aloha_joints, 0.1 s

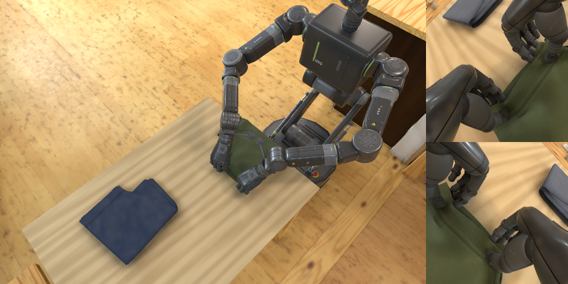R joints 74 18 -75 64 57 -55 30, 645 -43 778, -8 8 -99, 94 34 -5, 16, tips 16 29 125, 21 59 126, 4 61 126, -12 56 122, -28 63 110. L joints 86 23 -97 67 72 -43 35, 641 69 778, -9 -8 -99, -94 35 5, 14, tips 15 -29 124, 21 -56 126, 4 -60 126, -12 -61 121, -28 -59 109. Torso joints 232. Base. Camera 1111 375 1965, -36 -39 -85, -73 69 -1
[1.494, 0.395, -1.700, 1.171, 1.256, -0.758, 0.606, 0.14, 0.015, -0.029, 0.124, 0.021, -0.056, 0.126, 0.004, -0.060, 0.126, -0.012, -0.061, 0.121, -0.028, -0.059, 0.109, 1.293, 0.311, -1.314, 1.119, 1.000, -0.953, 0.518, 0.16, 0.016, 0.029, 0.125, 0.021, 0.059, 0.126, 0.004, 0.061, 0.126, -0.012, 0.056, 0.122, -0.028, 0.063, 0.110, 0.232, 0.000, 0.000, 0.000]

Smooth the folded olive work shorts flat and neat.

[1.491, 0.407, -1.704, 1.191, 1.243, -0.759, 0.621, 0.00, 0.015, -0.034, 0.124, 0.021, -0.050, 0.125, 0.004, -0.055, 0.125, -0.012, -0.057, 0.121, -0.028, -0.053, 0.109, 1.287, 0.326, -1.316, 1.145, 0.992, -0.959, 0.533, 0.00, 0.015, 0.035, 0.124, 0.021, 0.051, 0.125, 0.004, 0.055, 0.125, -0.012, 0.050, 0.122, -0.028, 0.057, 0.110, 0.232, 0.000, 0.000, 0.000]
